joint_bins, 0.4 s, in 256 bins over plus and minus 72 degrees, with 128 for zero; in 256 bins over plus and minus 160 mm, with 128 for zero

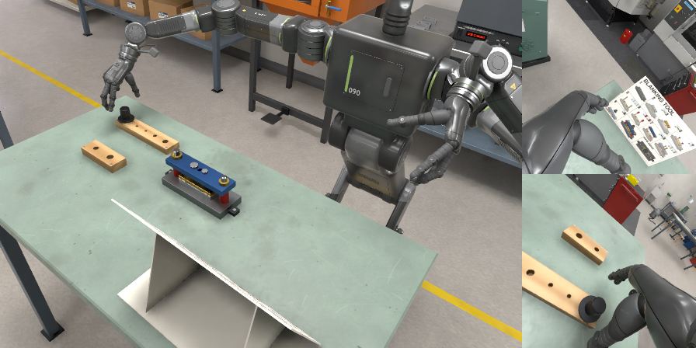R joints 84 91 -95 55 123 -53 -47, 362 -729 100, 0 0 -100, 100 1 0, 96, tips 15 -12 123, 24 106 124, 6 106 126, -10 40 66, -21 39 60. L joints 69 59 -25 138 69 -103 144, 404 213 370, 57 -68 -47, -55 -73 40, 96, tips 15 12 123, 21 -106 124, 4 -106 125, -13 -107 122, -28 -104 102. Torso joints 346. Base. Camera 1087 369 816, -63 -45 -63, -61 79 5

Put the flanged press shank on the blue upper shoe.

123 126 124 127 136 134 123 198 128 142 129 128 117 129 128 118 128 128 128 128 128 128 128 128 128 128 128 128 128 128 255 128 128 128 128 128 128 128 128 128 128 128 128 128 128 128 128 128 128 128
